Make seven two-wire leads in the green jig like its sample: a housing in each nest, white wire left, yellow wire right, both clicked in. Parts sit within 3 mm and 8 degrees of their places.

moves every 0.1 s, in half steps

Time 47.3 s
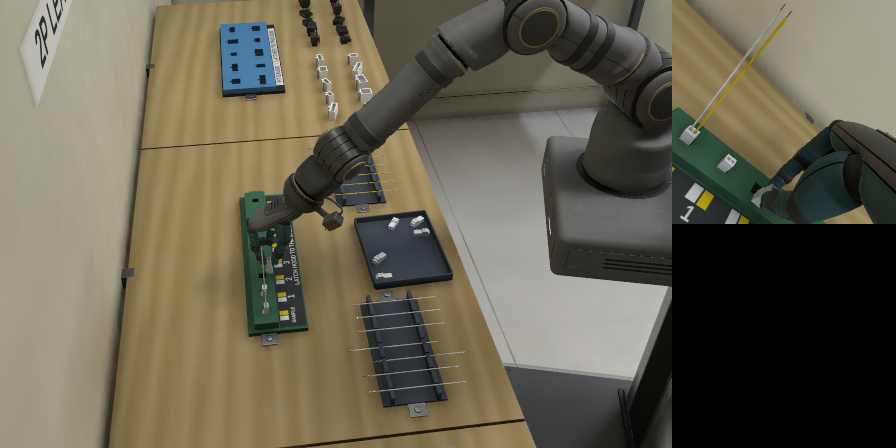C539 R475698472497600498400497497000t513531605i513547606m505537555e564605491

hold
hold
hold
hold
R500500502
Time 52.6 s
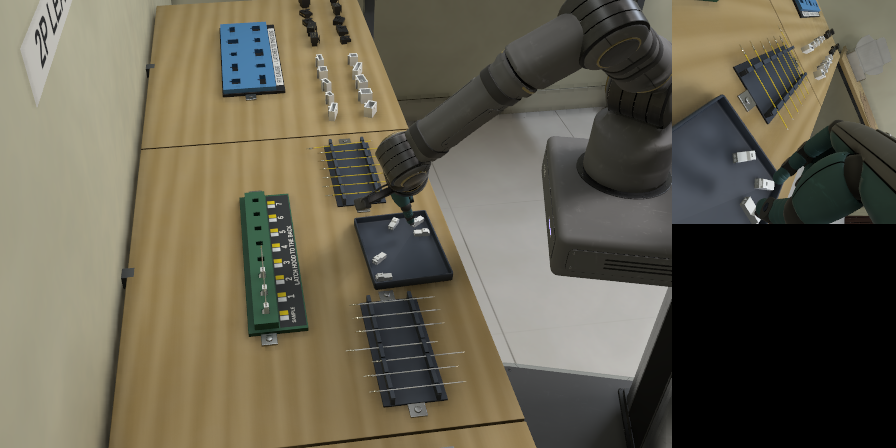C539 R531698501528596504486500599009t513525605i513555605m506537562e582599469

R515500511500512496500
hold
hold
hold
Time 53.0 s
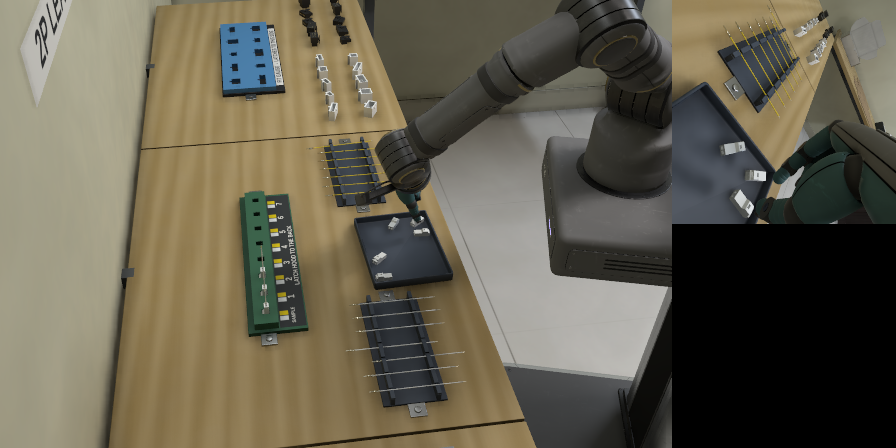C539 R534698503531595502494500600009t513525605i513555605m506537562e581599470

R502508502500500494500
R506516502501500488500
R512532503502500478500
R516542503500500474500
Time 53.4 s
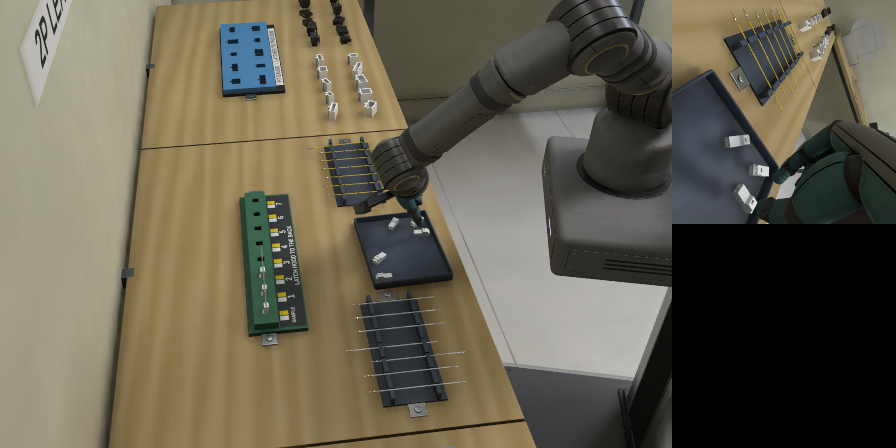C539 R536701503538592503494500600009t513525605i513555605m506537562e579601469

R514546503500500476500
R510538503499500484500t500502499i500498500
R504526502t500504499i500499500
R502516502t500505499i500497499m500500498
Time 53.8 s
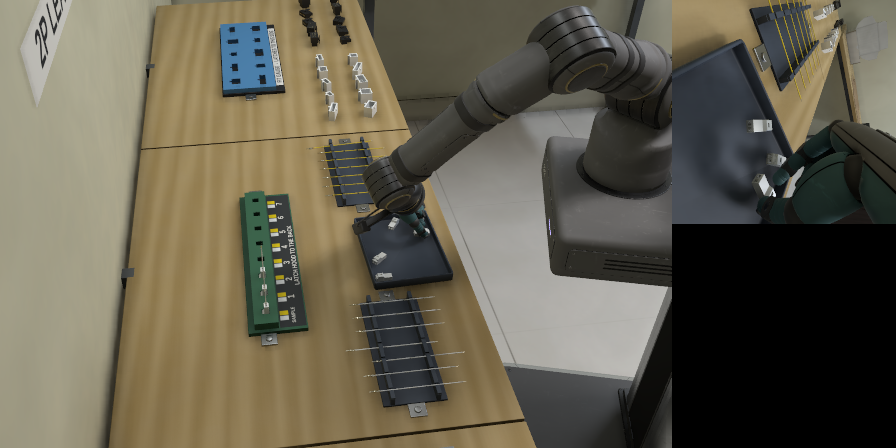C539 R537707503547588502494500600006t513526604i513554605m506537562e574608469

Rt500499500i500499500m500500501
R500502502500500500500t500502500i500497500m499500500
Ri500498500m500500498
hold
Rt500502499i500497499m500500497
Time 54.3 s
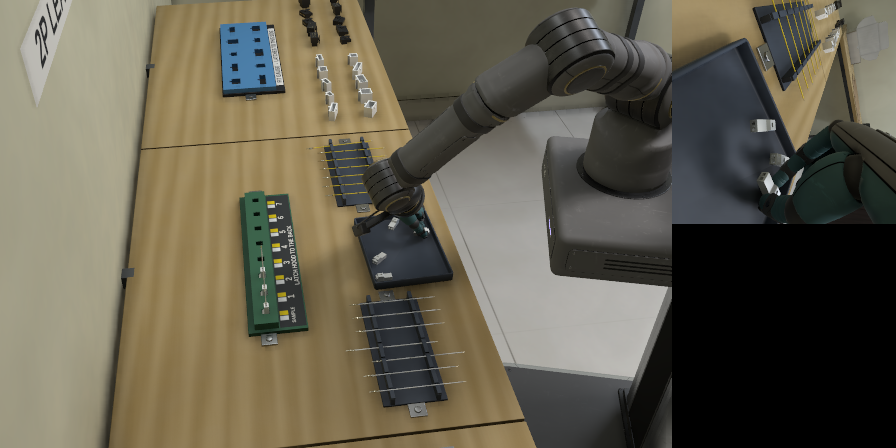C539 R537708503547588502494500600002t513529604i513551605m505537560e574608469

hold
Rm500500498
R500500502t500502500i500499500
hold
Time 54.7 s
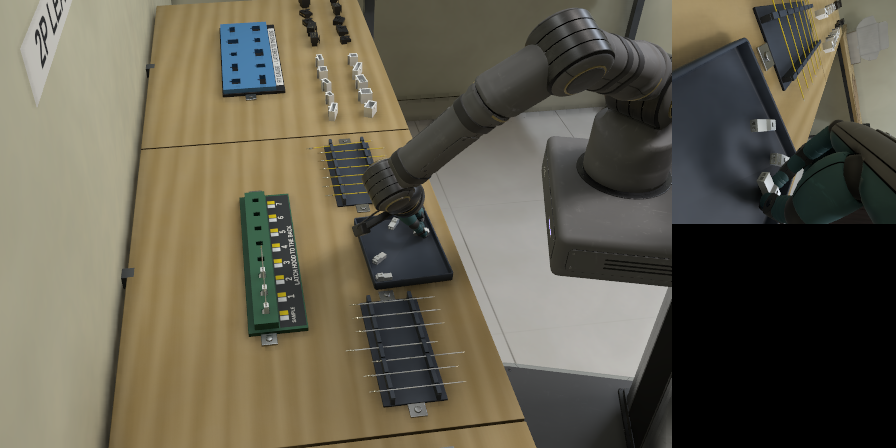C539 R537708503547588502494500600001t513529603i513550604m505537558e574608469

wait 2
Ri500498500
hold
R500494502t500502499
R500482502t500503499i500498499
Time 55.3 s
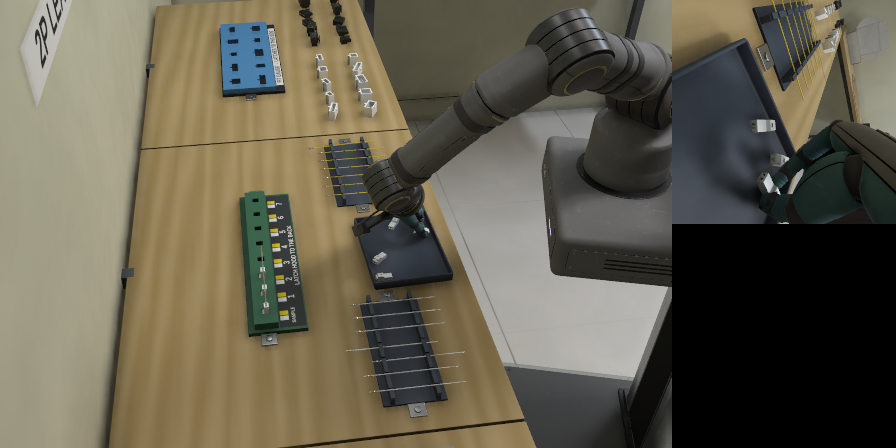C539 R537708503547588503494500600001t513530604i513549605m506537557e574608469

R498468500500496502500
R494454496499488508500
R485456489496472520500
R473470482493454534500
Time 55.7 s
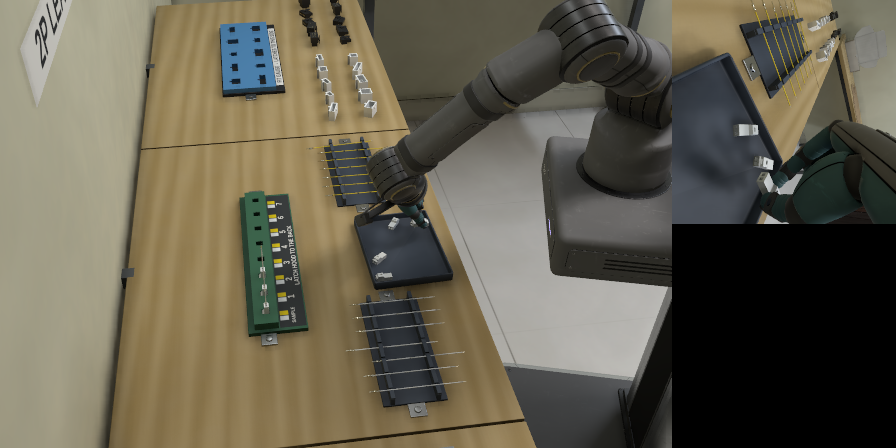C539 R536701502542590505488500599000t513530604i513550605m506537557e578603469

R464486477489440543500
R460494475482432549500
R458498475476428550500
R458498475470426548500
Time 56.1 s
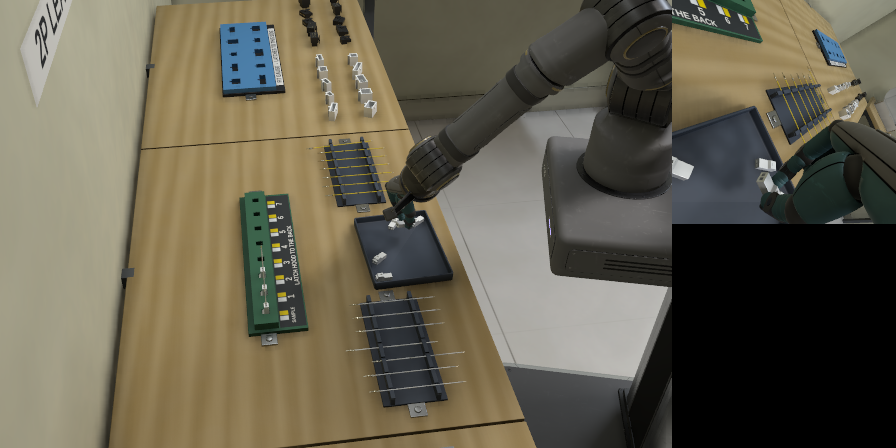C539 R530700499518598508457500590000t513530604i513550605m506537557e589595467

R456500474464426543500
R456500476461426539500
R454500478455426537500
R451500480451424532500
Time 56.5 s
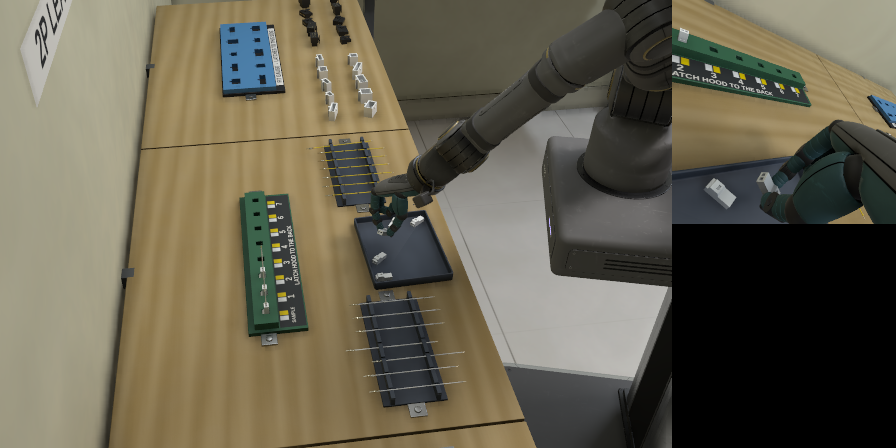C539 R521700494493599490422501563000t513530604i513550605m506537557e593595465

R447500482450424526500e412536525
R445500484448426520500e388544549
R445502484445426514500e378556567
R445504482443426508500e377572580
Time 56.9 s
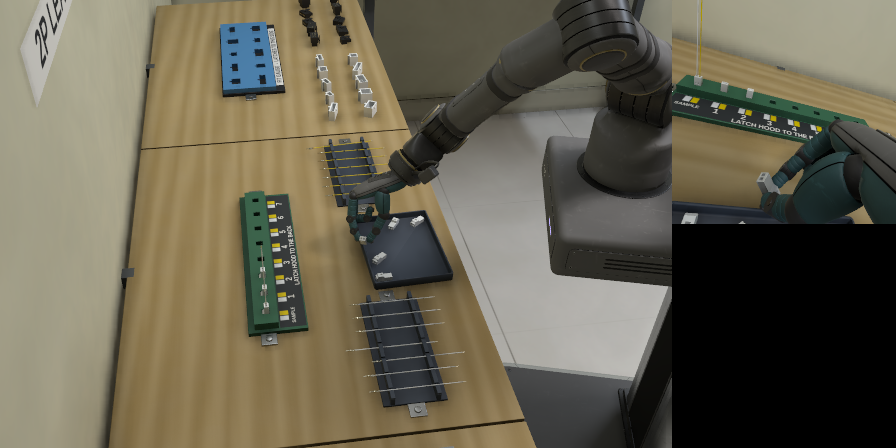C539 R512700489491590457403501523000t513530604i513550605m506537557e577602471

R445506482442426501500e383588589
R443506481442426493500e394604596
R443510483445428488500e408618601
R445514484449430484500e426632602
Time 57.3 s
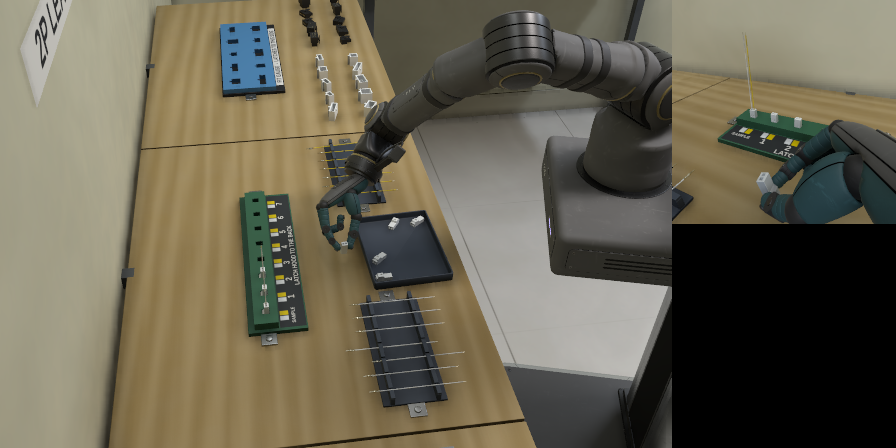C539 R502700483520568429403501474000t513530604i513550605m506537557e559617486

R453520484457440483500
R465532487467454485500
R479536492479472490500
R490532497488486495500
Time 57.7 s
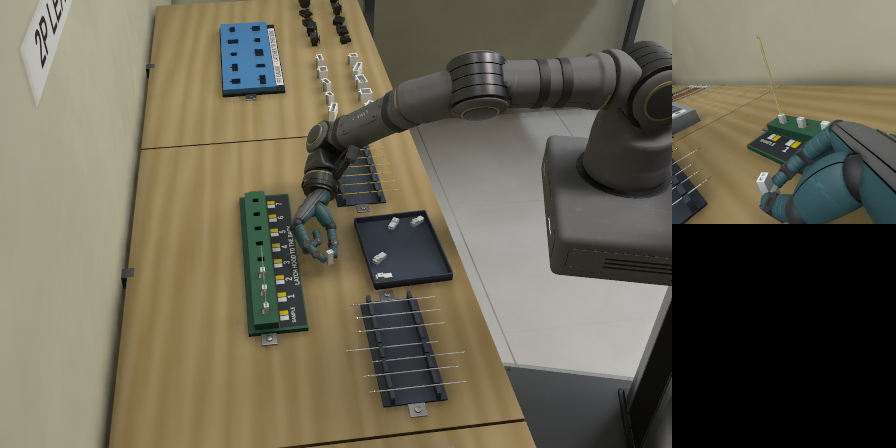C539 R497704480548549427416501446000t513530604i513550605m506537557e552639500

R496522500
hold
hold
hold
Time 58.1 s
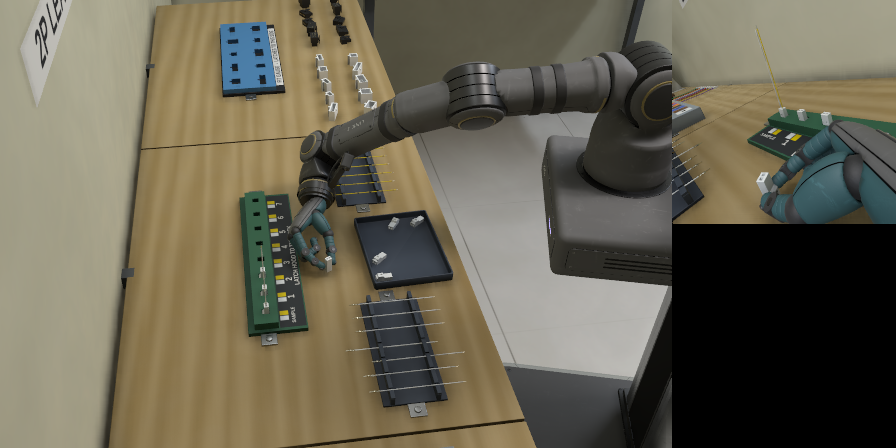C539 R496707480550547427417500444000t513530604i513550605m506537557e552643503

hold
hold
R500502502498500502500t501502500
R502504502
R502506502496500502500
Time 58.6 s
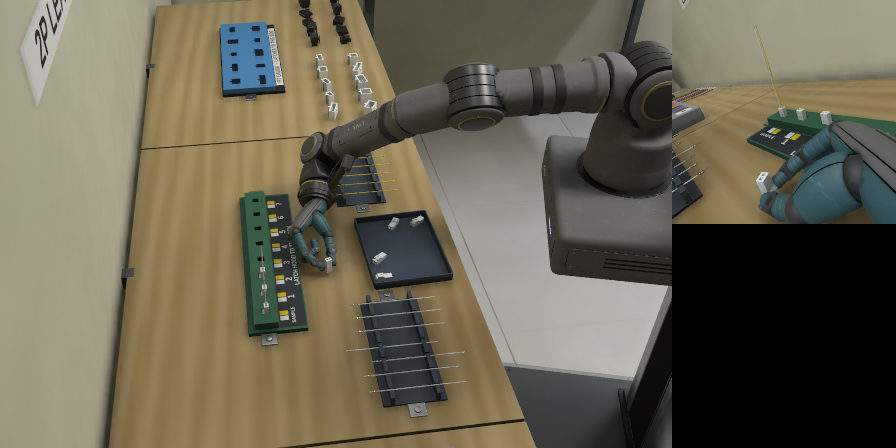C539 R496707480549547427417499444001t513530604i513549605m506537557e552644503

R502506500496500502500
R500504500496500502500t500501500i500499500
R500504500t500499500i500501500
Rt500498500i500502500
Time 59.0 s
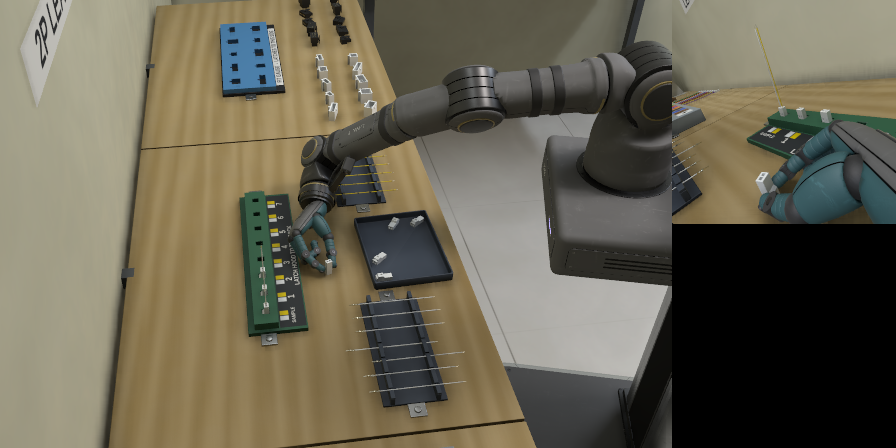C539 R496708480549546426417497444001t513529604i513550605m506537557e552645504

R500500502t500498500i500502500
R500494502t500498500i500502500
R500488502502502500500t500497500m500500502
R502480500508510505500t500497500i500502500
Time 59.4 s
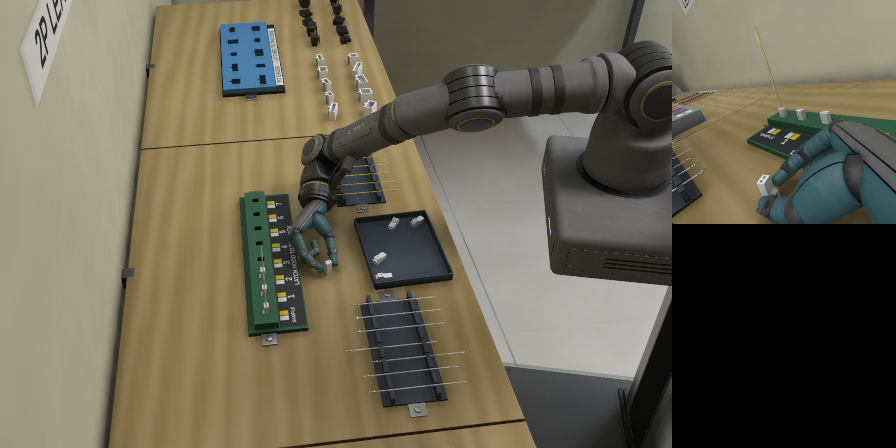C539 R496707480548546426417498444006t513526604i513552605m506537558e552645504

R502474500513524509500
R504474498527544514500m500500502
R508478499539560517500t500499500
R512484497549572514500m500500502e555372394
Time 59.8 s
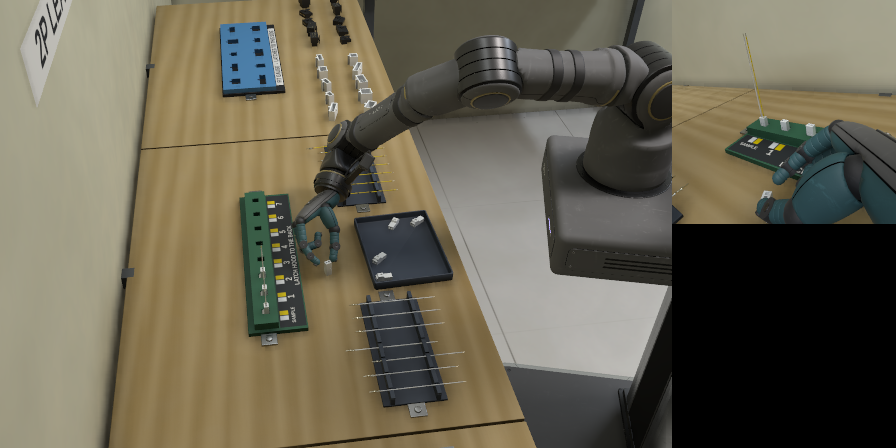C539 R496704480524562425405497468008t513525604i513554605m506537560e554628493

R514492497553576510500i499501500m500500502e573384393
R514494497556578504500e586402397
R512496497556580498500e596418403
R510496495555580490500e599438412
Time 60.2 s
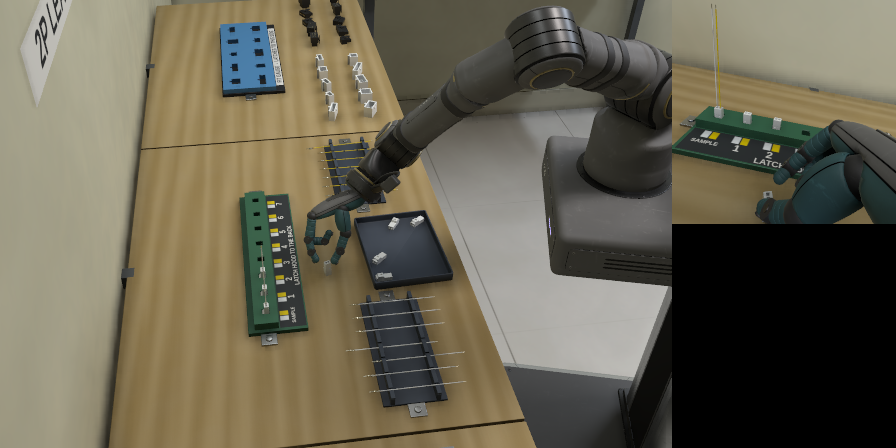C539 R497704479492584446401498513009t513524604i513555605m506536562e567610475

R509498493553580484500e592456425
R505498492552580478500
R503498492550580474500
R499498492547578470500
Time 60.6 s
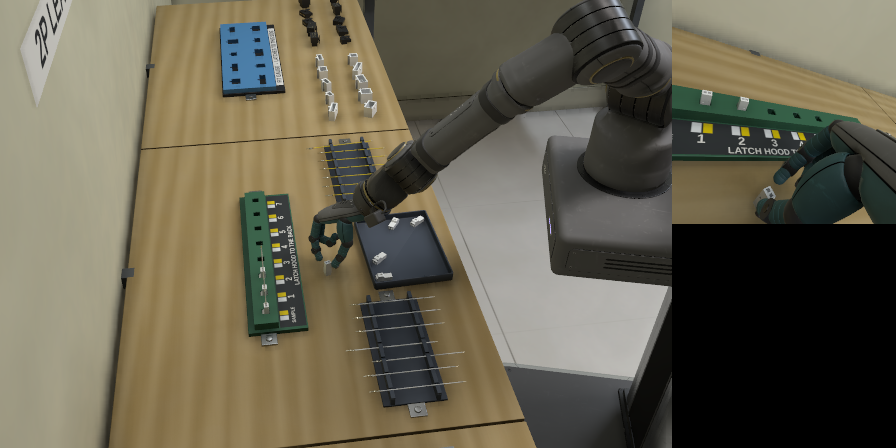C539 R498704479486597479417500556009t513524604i513555605m506536562e580603466

R496496494541574467500
R496496496530560470500
R500498498520542478500
R502498498511524487500
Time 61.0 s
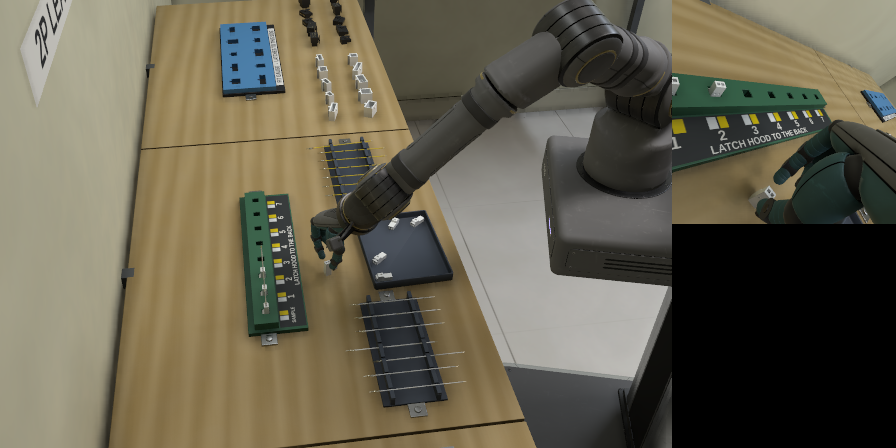C539 R497704479498600499440500580009t513524604i513555605m506536562e575605469

hold
hold
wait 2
R498500504500504500500
R498502502500510500500
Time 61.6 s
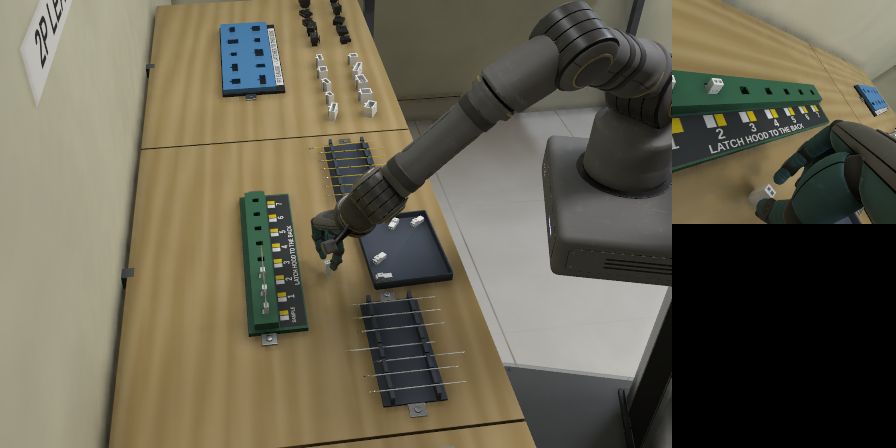C539 R498704478500600500443500582009t513524604i513555605m506536562e574606469

R498504502498516500500
R500506502498520500500t500502500i500499500
R498504502498520500500i501500500
R500504502500518500500t500504499i500498499m500500498
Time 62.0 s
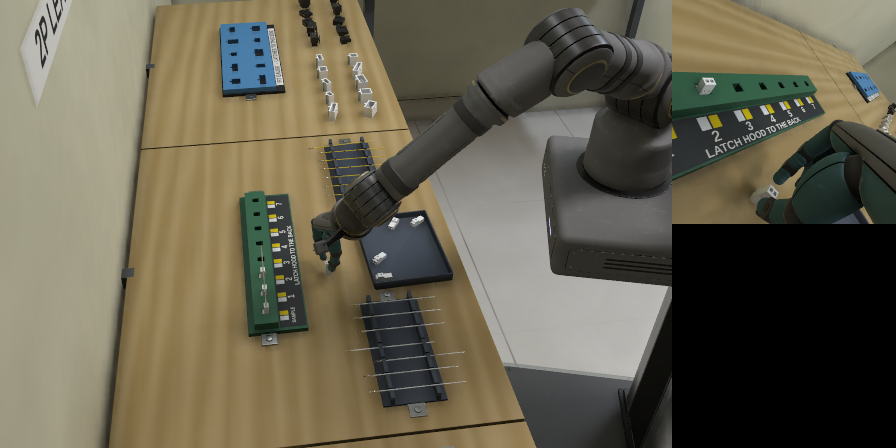C539 R497705479500600500452500588007t513526604i513554605m506536562e573609469

R498500502500512500500t500501500i500497500m499500500
R500500502t500502499i500498500
Rt500502500m500500499
Rt500502501i500498501m500500501
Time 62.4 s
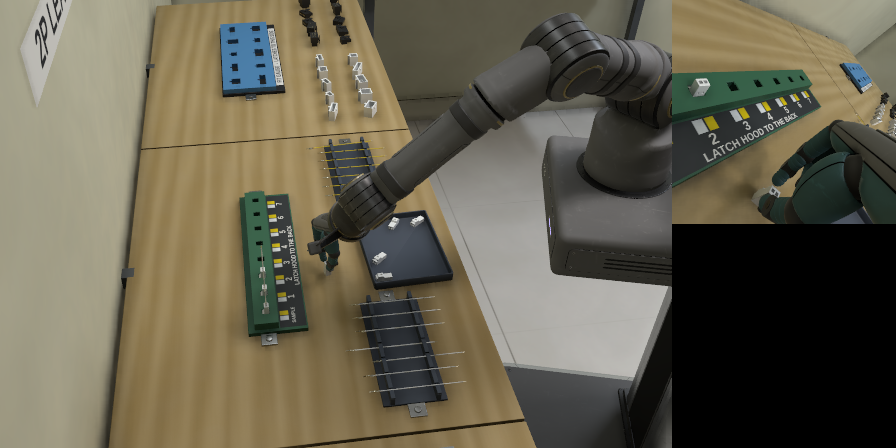C539 R497705479500600500457500590004t513528604i513552605m505536561e572610469

Rt500502501
Rt500503500i500496500
Rt500505500i501494500
Ri501494500
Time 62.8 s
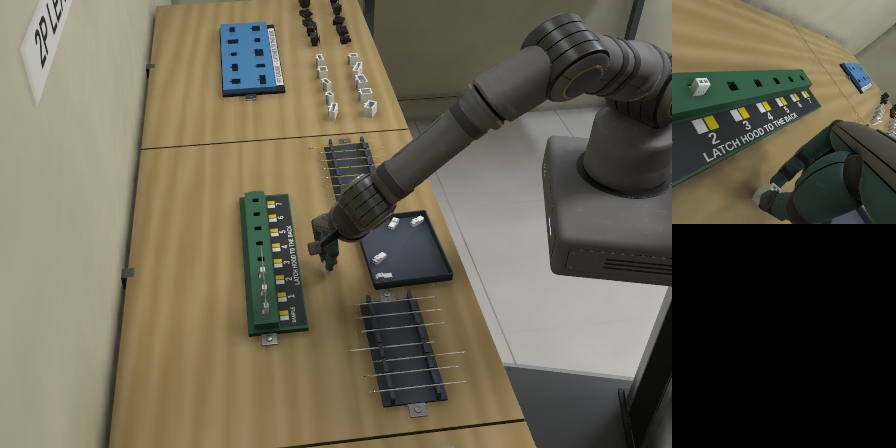C539 R497705479500600500456500590000t513531604i513549606m505536562e572610469

Rt500501500i500499500
Rt500503498i500496498m500500499
Rt500504498m500500497
Rt500507498i501494498
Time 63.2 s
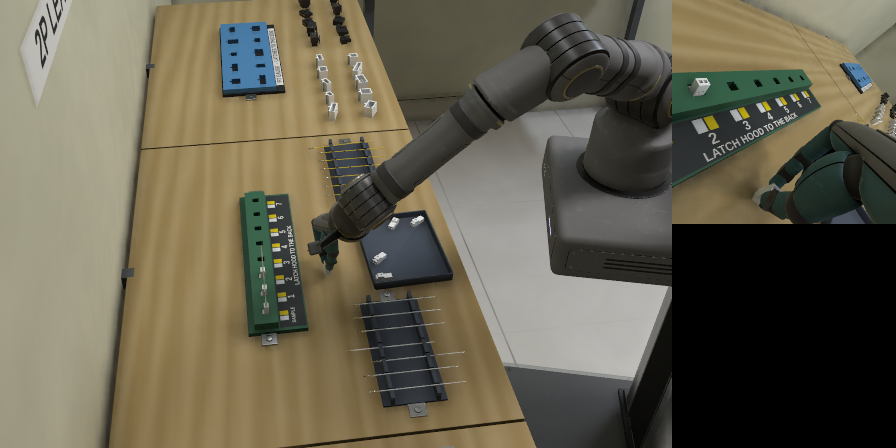C539 R497705479500600500456500590000t513531604i513547605m505536561e572610469

Rm500500497
Rt501506499
Rm500500498
hold
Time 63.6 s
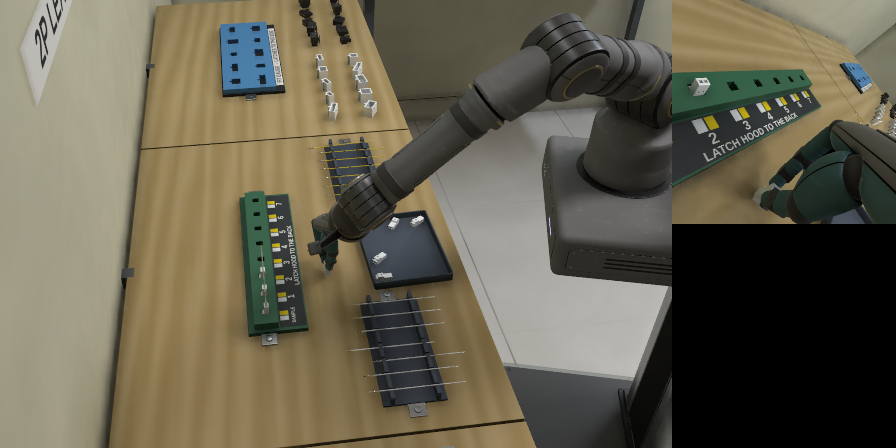C539 R497705479500600500456500590000t513532605i513548606m505537558e572610469

hold
R500484502t500507498i501493498m500500499
R500466502500498500500i501492498m500500498
R494448502500492500500t501508498
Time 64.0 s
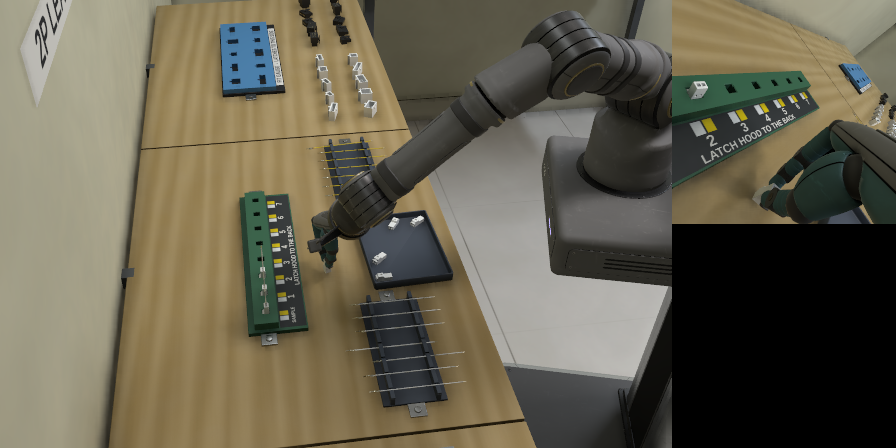C539 R497703479500600500456500590000t513532605i513547606m505537557e573609469

R486442503500480500500
R470456504500458500500
R453476506502436502500
R441494507502418502500
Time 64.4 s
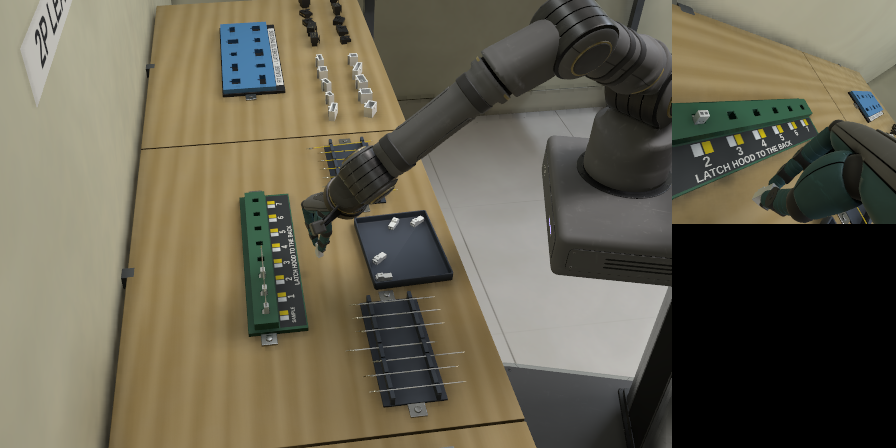C539 R493695479500600500439500579000t513532605i513547606m505537556e574603472

R433502507502408504500
R431506507500404504500
R431508509500404504500
R435510509500408504500
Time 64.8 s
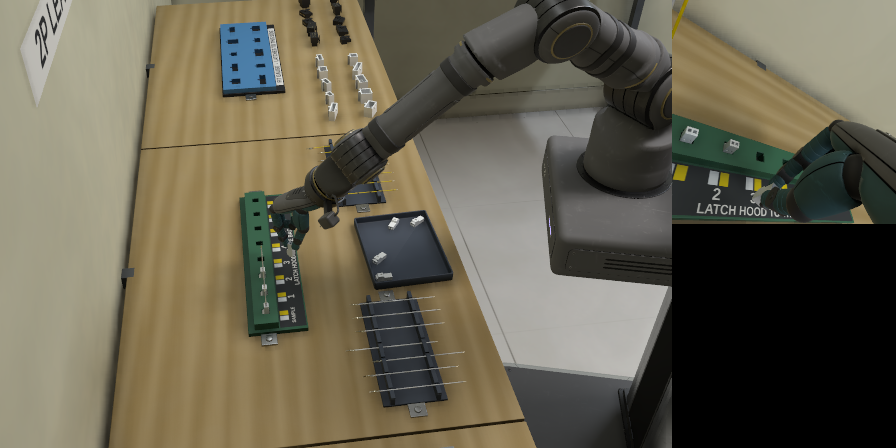C539 R481696480498600500406498535000t513532605i513548606m505537556e570602481

R439510509498414504500
R451508508498434504500
R463506507498456504500
R480504504498478504500
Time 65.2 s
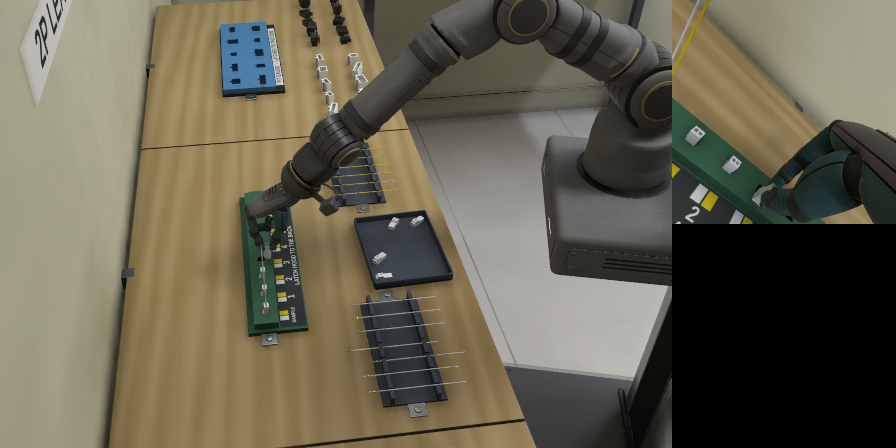C539 R473698481497600500400497496000t513532605i513548606m505537556e562605500

R492504503498490502500
hold
hold
hold
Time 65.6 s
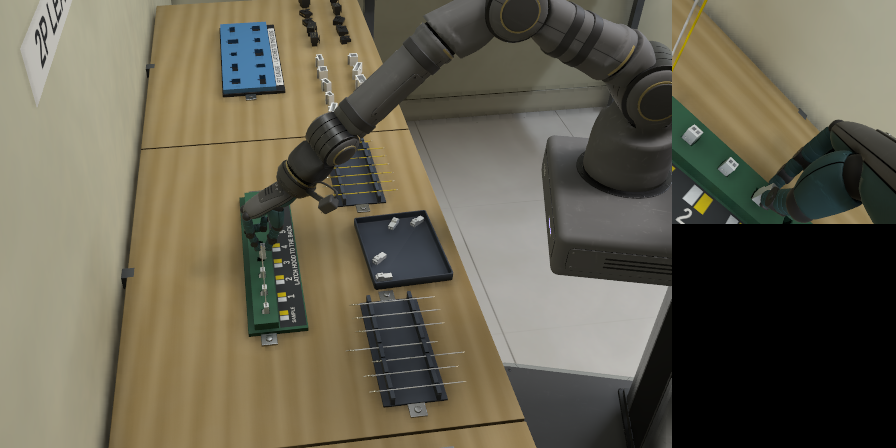C539 R471699481496600498401496489000t513532605i513548606m505537556e561607503

R500502502500500502500
R498502502500500504500
R496504502
R496504502
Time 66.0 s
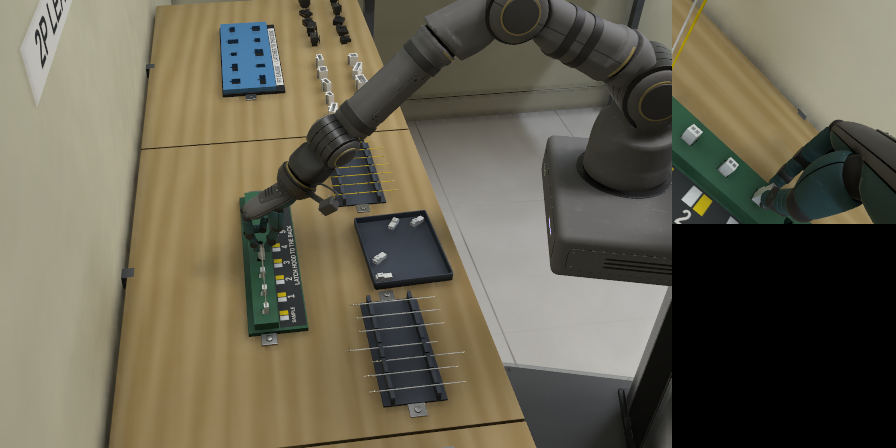C539 R471699481495600498401494489000t513532605i513548606m505537556e561607502

R496504504
R496504504
R500504504
R502504502
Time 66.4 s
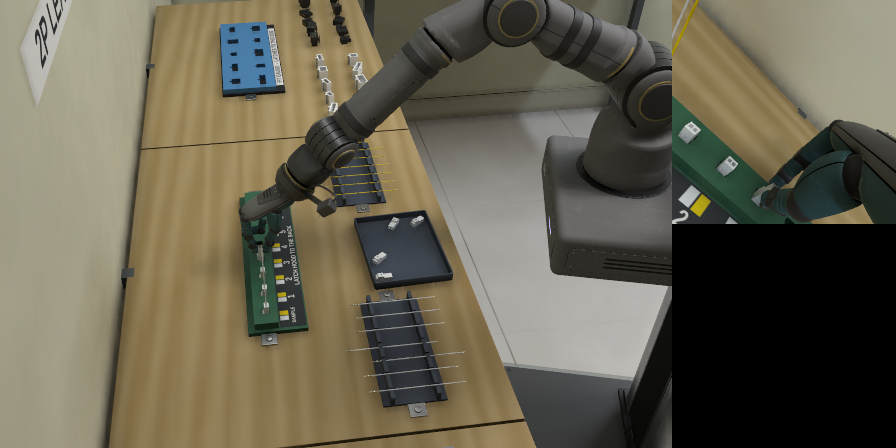C539 R470700482494600498401494489000t513532605i513547606m505537556e560608502

R502504500502500502500
R502504500
hold
R500502502
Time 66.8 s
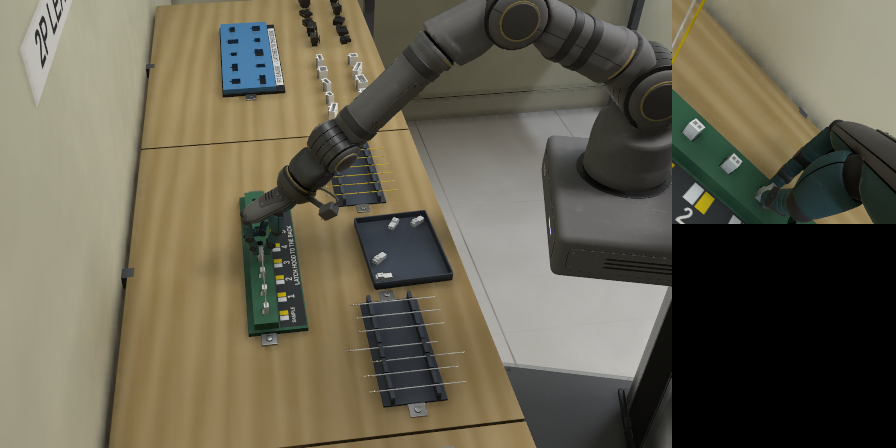C539 R471701481494600499401493489000t513532605i513548606m505537556e560608500

hold
hold
hold
R500502502
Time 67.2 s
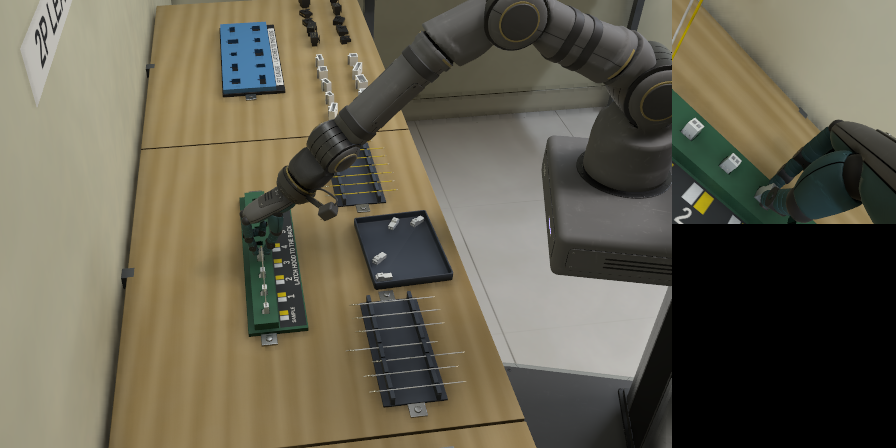C539 R471701481493600499401493489000t513532605i513548606m505537556e560608500

R500504502t501506498i501494498m500500499
R500508500t500502499i500498499
R500508500t500499500i500501500m500500501
Rt500499500i500501500m500500501
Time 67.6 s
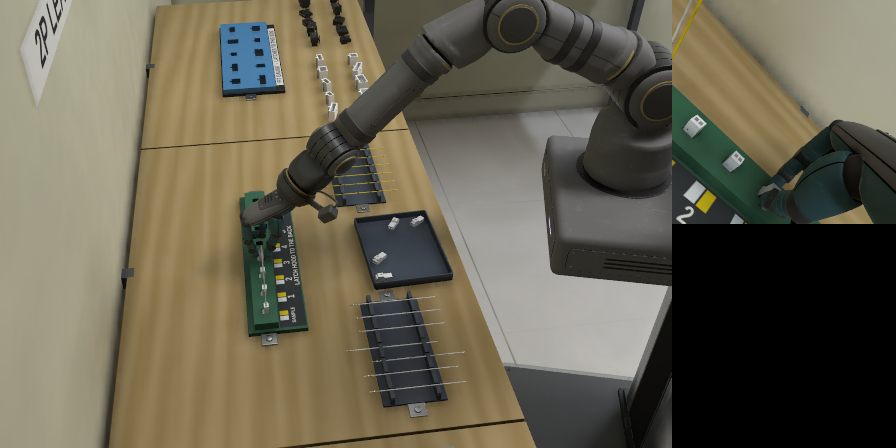C539 R470702481494600499401493489000t513531605i513548606m505537555e560609500

Rt500498500i500502500
Rt500498500i499502500
R502500502t500495500i499505500m500500501
Rt500494500i499506500m500500502
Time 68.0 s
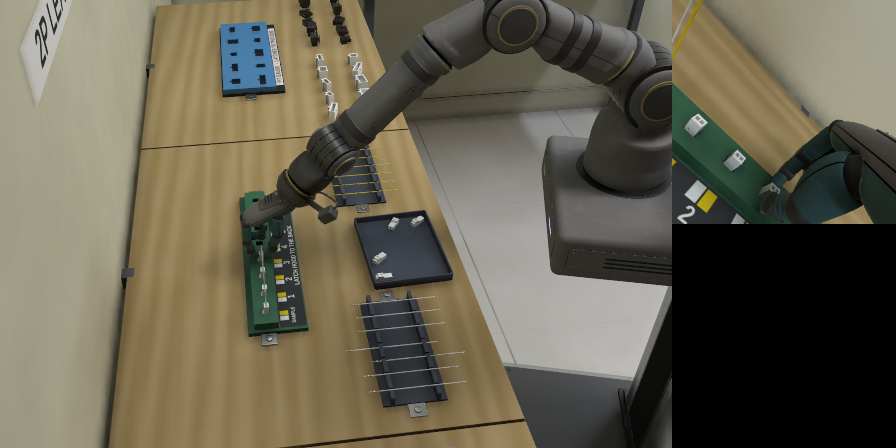C539 R470703481493600499401493489003t513528605i513551606m505537557e560609499

Ri500504499m500501503
Rm500501503
Rm500500502
Rm500500502
R500496500
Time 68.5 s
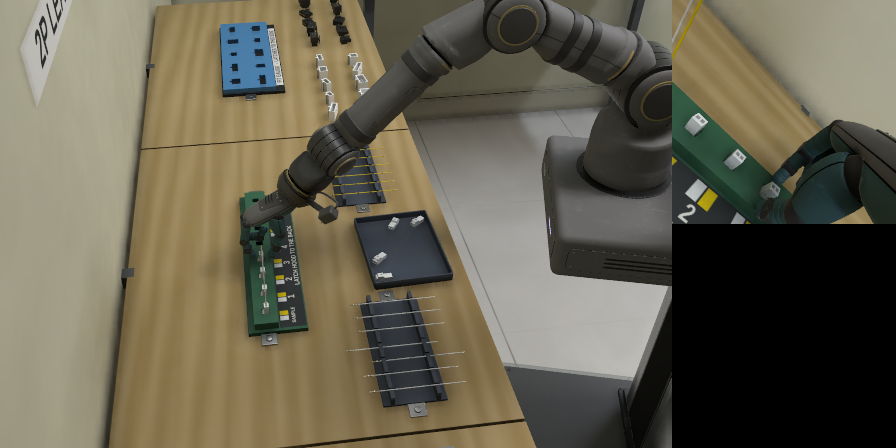C539 R471703482493600499401493489010t513524605i513555605m505537560e560609499

R500482500m500500501
R500464500
R500450502m500499501
R500446504
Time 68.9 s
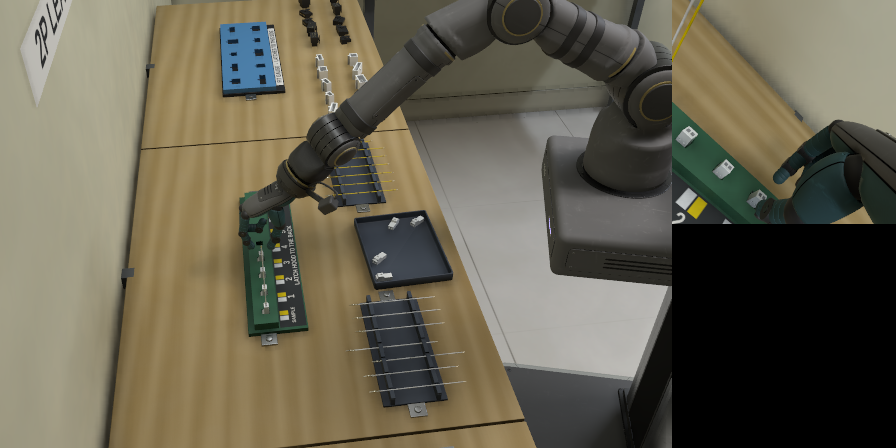C539 R471697481493600499401493489010t513524605i513555605m505537562e561606501

R500462502
hold
hold
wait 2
R500498502
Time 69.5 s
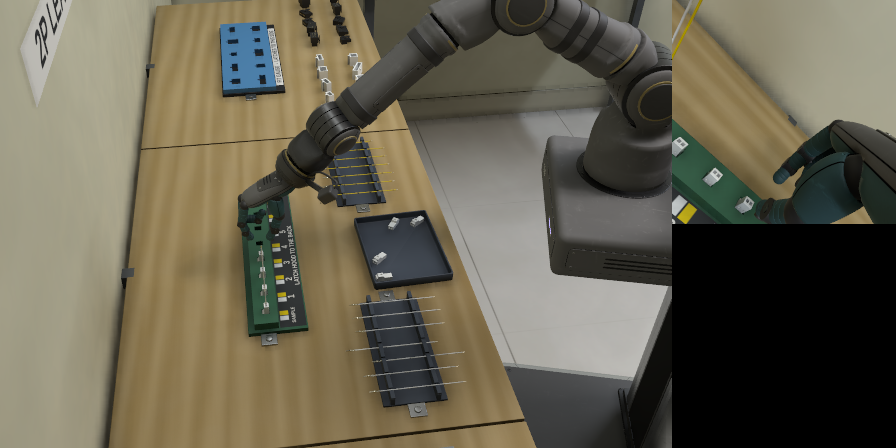C539 R470693481493600499401493489009t513524605i513555605m505537562e562604503

R497496508506492504500
R490490519515478513500
R485484531530458524500
R487478539543436534500
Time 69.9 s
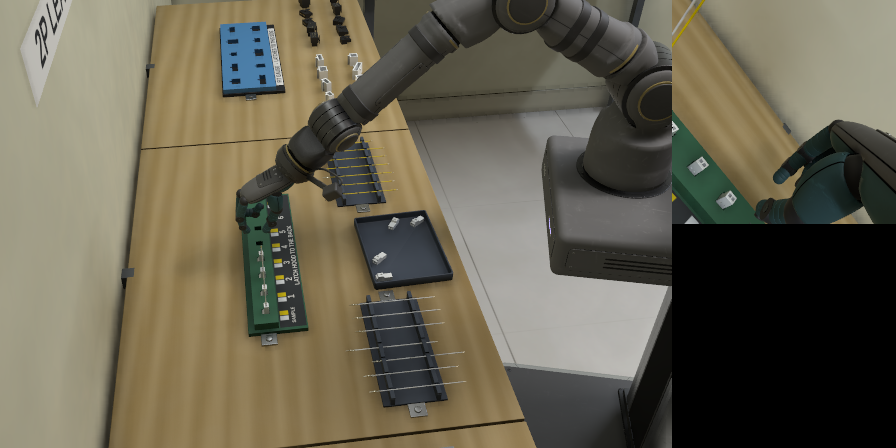C539 R468692485484598509405487473009t513524605i513555605m505537562e563603503

R495476540553416538500e514482497
R513476541559396537500e516478497
R543484540564382531500e520474496
R579492538563370521500e522470496
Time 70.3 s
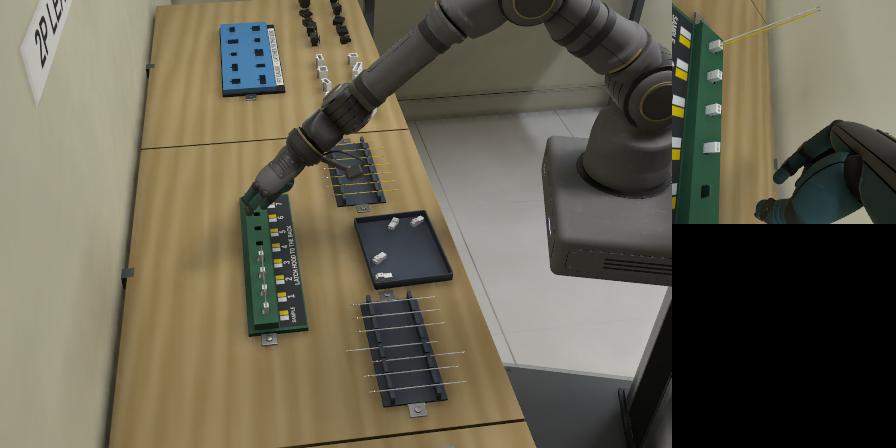C539 R469688491457588522435487426009t513524605i513555605m505537562e565600502

R619504544557364509500e524470496
R654510552547364494500e526470496
R685510565536372481500e526472496
R703502572523382468500e526474496
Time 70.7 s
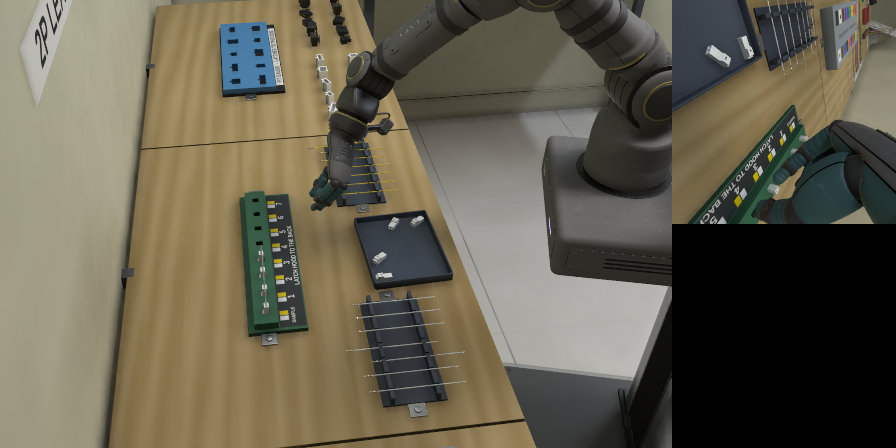C539 R496689500444583503517515403009t513524605i513555605m505537562e570594501

R707488575511398461500e526476498
R695476570503416458500e522480498
R670468560497436460500e518482499
R633468547495454465500e512488499
